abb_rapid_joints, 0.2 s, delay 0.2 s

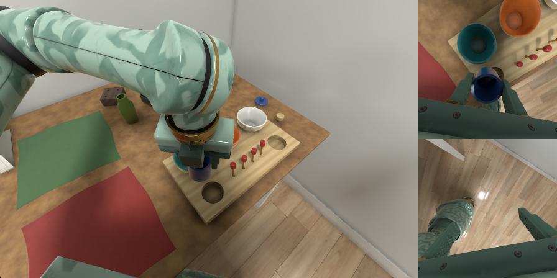R joints 39 142 -28 118 162 -92 25, 312 -477 266, 0 0 -100, 0 -100 0, 110. L joints 111 26 -84 132 133 -117 149, 369 68 143, 13 1 -99, 6 -100 0, 50. Torso joints 215. Base. Head 11 52. Camera 196 15 442, 61 12 -78, 20 -98 0
T_ROB_R: MoveAbsJ [39.1,142.2,-27.7,117.6,162.3,-92.0,24.9], vmax, fine, tool0;
T_ROB_R: g_MoveTo 110.0;
T_ROB_L: MoveAbsJ [111.2,25.5,-84.1,131.8,132.9,-116.7,149.1], vmax, fine, tool0;
T_ROB_L: g_MoveTo 49.6;
Set_torso [215.4];
Set_base [0.0,0.0,0.0];
Set_head [11.4,51.5];

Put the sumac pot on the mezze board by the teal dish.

T_ROB_R: MoveAbsJ [39.2,142.2,-27.8,117.6,162.3,-92.0,24.9], vmax, fine, tool0;
T_ROB_L: MoveAbsJ [103.7,19.3,-88.2,130.7,122.2,-115.3,151.4], vmax, fine, tool0;
T_ROB_L: g_MoveTo 45.3;
